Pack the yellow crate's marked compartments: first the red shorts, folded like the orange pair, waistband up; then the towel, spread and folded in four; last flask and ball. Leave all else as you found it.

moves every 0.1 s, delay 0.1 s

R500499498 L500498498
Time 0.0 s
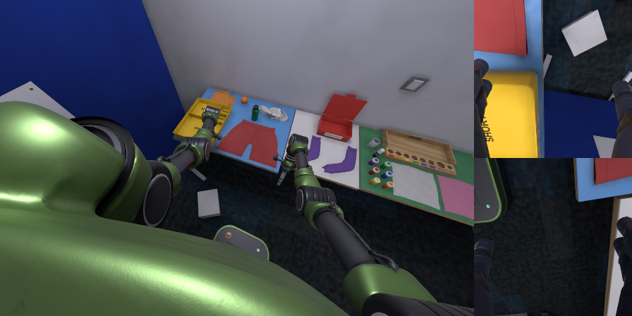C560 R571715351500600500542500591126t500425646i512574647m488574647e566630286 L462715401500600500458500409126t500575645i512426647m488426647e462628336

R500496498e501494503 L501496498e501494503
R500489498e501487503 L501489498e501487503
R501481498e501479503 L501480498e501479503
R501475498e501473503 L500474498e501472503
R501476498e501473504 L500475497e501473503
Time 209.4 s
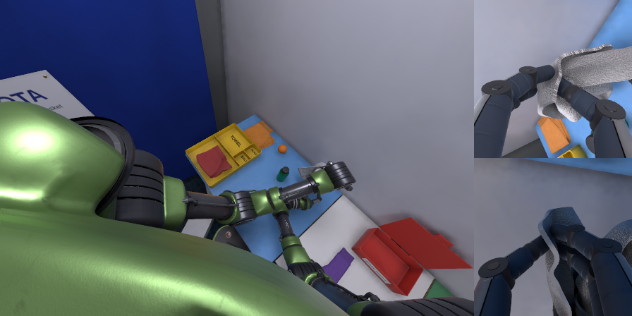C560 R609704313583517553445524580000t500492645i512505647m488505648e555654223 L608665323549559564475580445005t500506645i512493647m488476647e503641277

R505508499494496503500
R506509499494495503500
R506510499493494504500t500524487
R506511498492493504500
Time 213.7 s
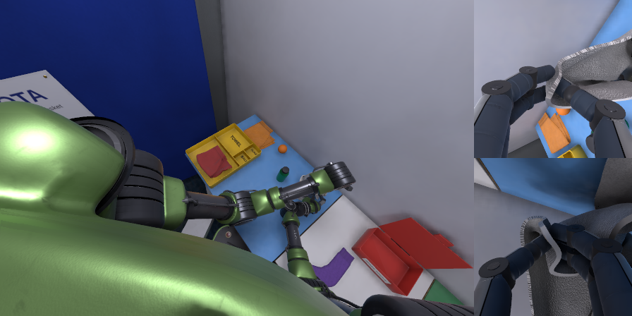C560 R615715311566543562425534557000t500492645i512505647m488505648e555654213 L608665323549559564475580445000t500506645i512494647m488492643e503641277

R504494498495491503500 L496495501499499497500
R504493498494490503500 L496493501499499496500
R504492498494489502500 L495493501499499496500
R503490498494489501500 L495493501499499496500
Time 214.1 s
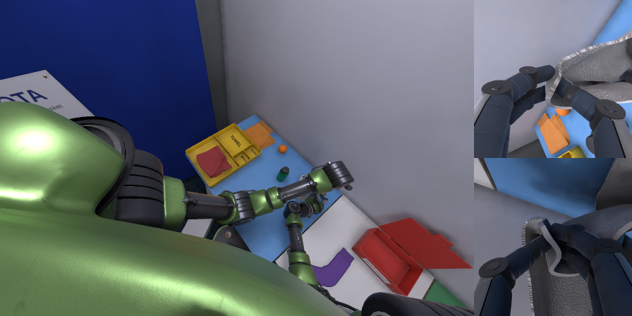C560 R616714311560548564420534549000t500492645i512505647m488505648e554654208 L607664324551558564477580445000t500506645i512494647m488492643e502641277

R503489499494489501500 L495493501499499496500
R503488499494489500500 L495492501498499495500
R504486499495489499500 L494492502498499495500
R504485498495489498500 L494492502498499494500
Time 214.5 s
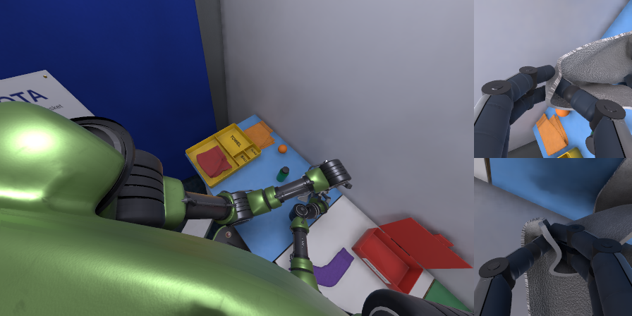C560 R617712311551553567414535537000t500492645i512505647m488505648e552653204 L606662324553557563481580443000t500506645i512494647m488492643e500642277

R504484499495488497500 L494492502498499494500
R504484500495488497500 L494491502499499494500
R505483501495488496500 L494491502499499494500
R506481502495489495500 L494491502498499494500
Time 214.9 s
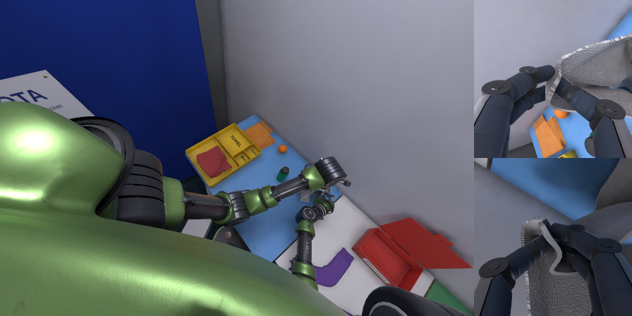C560 R618707311543556570411539524000t500492645i512505647m488505648e549653200 L605660325555555563487580441000t500506645i512494647m488492643e498644277

R507480502495489494500 L494491501498499494500
R507480501495489494500 L494490502498499494500
R508480500495489493500 L494491502498499493500
R509480499495489492500 L494491502498498493500
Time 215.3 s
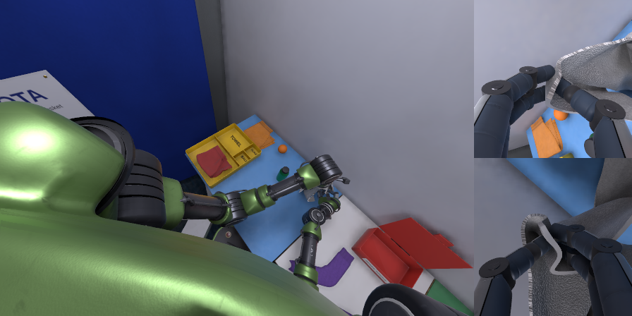C560 R621702312538558572411545510000t500492645i512505647m488505648e546652200 L603657326558553562493579440000t500506645i512494647m488493643e495645277

R509480498495489491500 L494492501498498493500
R509480497495489491500 L494492501498498493500
R510480496495490491500 L495492501498499493500
R510480495495490490500 L495493501498499492500
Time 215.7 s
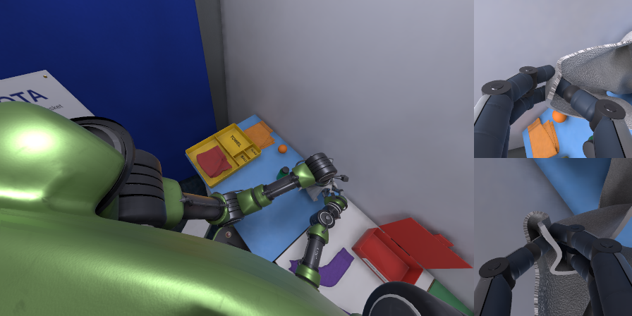C560 R624696311534560573415552497000t500492645i512505647m488505648e544652200 L602655326561550562500578438000t500506645i512494647m488493643e493646277

R510480495495490489500 L495493500497499493500
R510480494495490488500 L495493500496498493500
R510480493495490488500 L495493500496498493500
R510481493495490488500 L495493500496498493500
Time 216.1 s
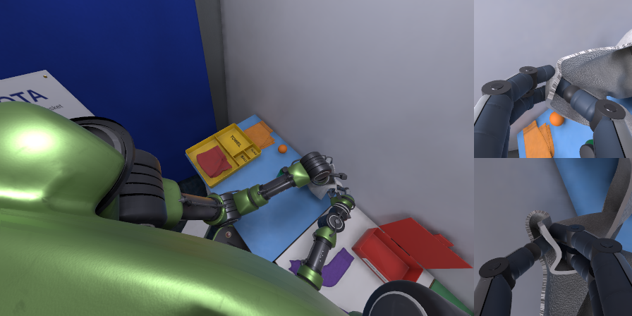C560 R627690310533560573422561485000t500492645i512505647m488505648e542652200 L601653327563547561506576435000t500506645i512494647m488493643e490647277

R510480493494490487500 L496494500495498493500
R510479493494490486500 L496493500495498494500
R510478492494491484500 L496493501495498494500
R510478491494491484500 L496493501495498494500
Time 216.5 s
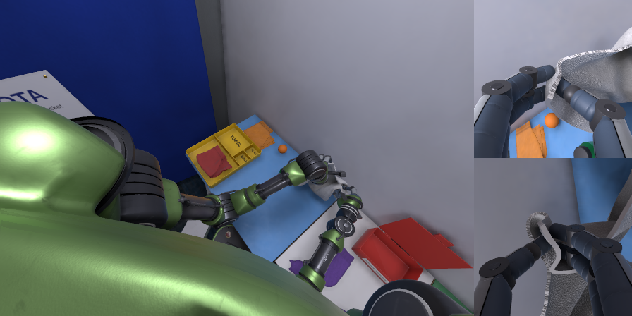C560 R631684308533561572433569472000t500492645i512505647m488505648e540652202 L600651327565546560513572432000t500506645i512494647m488493643e488648277

R510479490494491483500 L496494500495498493500
R510478490494491483500 L495494500495498493500
R510479490494491482500 L495494499496498493500
R511479489494491481500 L496494500496498493500
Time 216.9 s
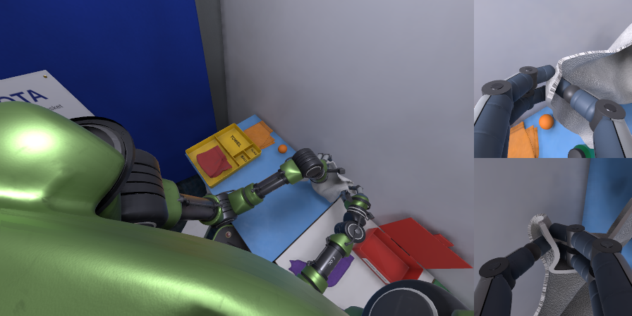C560 R634678305536560572450577461000t500492645i512505647m488505648e538652203 L599649327567545559519567428000t500506645i512494647m488493643e486649277

R510479489493492481500 L496494500495498494500
R510480488493492481500 L496494500495498494500
R509479488492492480500 L496494500495498494500
R509480488492492480500 L496495500495498493500
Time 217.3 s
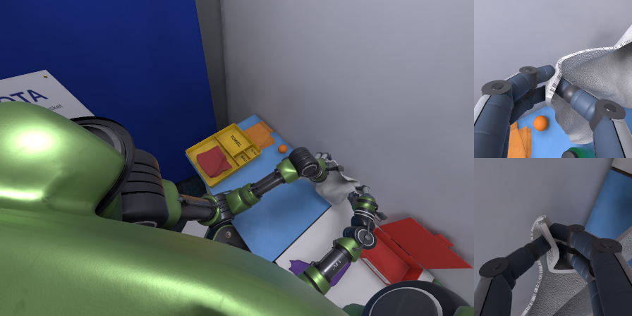C560 R638672302542557571470582452000t500492645i512505647m488505648e537652206 L598647327569543558525561425000t500506645i512494647m488493643e484649277

R508480488492492480500 L497495500496498493500
R507480489493492480500 L497495500496498494500
R506481489493492480500 L497495499496498494500
R505481489493492480500 L497495500495498494500
